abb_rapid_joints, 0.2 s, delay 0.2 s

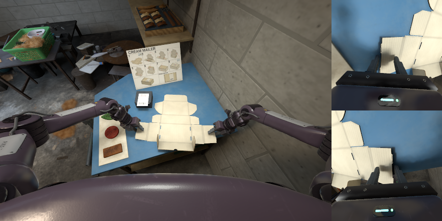R joints 51 57 -87 75 -49 9 106, 446 -308 23, 2 36 -93, -5 -93 -37, 42. L joints 56 42 -91 74 -50 3 113, 471 178 23, -2 -37 -93, -5 -93 37, 42. Torso joints 865. Base. Head 0 56. Camera 125 0 764, 56 0 -83, 0 -100 0
T_ROB_R: MoveAbsJ [51.3,57.3,-87.3,75.0,-48.7,9.0,106.4], vmax, fine, tool0;
T_ROB_R: g_MoveTo 42.2;
T_ROB_L: MoveAbsJ [56.3,42.2,-91.5,73.9,-50.2,3.3,113.4], vmax, fine, tool0;
T_ROB_L: g_MoveTo 42.1;
Set_torso [865.0];
Set_base [0.0,0.0,0.0];
Set_head [0.0,55.9];

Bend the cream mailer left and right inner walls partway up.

T_ROB_R: MoveAbsJ [52.0,59.9,-85.4,79.0,-50.4,11.0,107.8], vmax, fine, tool0;
T_ROB_R: g_MoveTo 41.7;
T_ROB_L: MoveAbsJ [57.7,45.0,-90.7,78.7,-50.4,5.6,115.3], vmax, fine, tool0;
T_ROB_L: g_MoveTo 41.7;
Set_base [0.0,-0.1,0.0];
Set_head [-0.1,55.9];
